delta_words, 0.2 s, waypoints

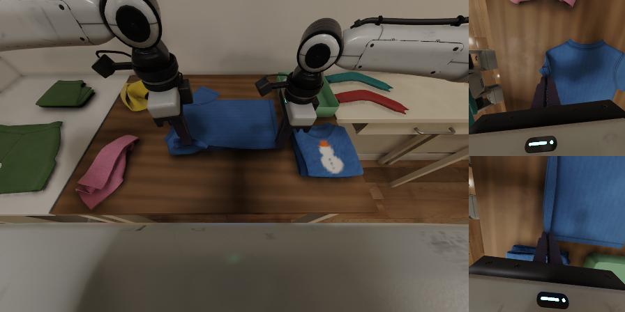R 138 382 286, 0 100 0, 0 0 100, 4. L -129 335 262, 0 100 -1, -18 1 98, 4. Base. Head 0 58. Camera 424, 0 85 53, 100 0 0

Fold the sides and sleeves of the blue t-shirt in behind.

R up 2 away 4 tipaway 0 close 4 L up 5 away 21 tipaway 1 cw 7 close 3
